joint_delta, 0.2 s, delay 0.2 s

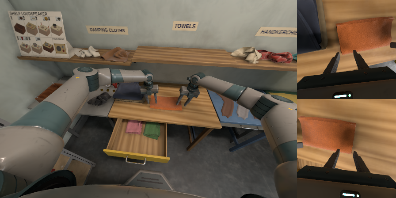R joints 71 36 -84 81 83 -75 44, 681 -212 852, 0 16 -99, -1 -99 -16, 56. L joints 81 17 -101 75 90 -66 57, 680 30 852, 0 -16 -99, -1 -99 16, 56. Torso joints 764. Base. Camera 136 7 1487, 67 7 -74, 10 -100 0

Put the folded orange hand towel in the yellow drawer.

R478478499448492522469500 L471482501443495514463500 B500500500
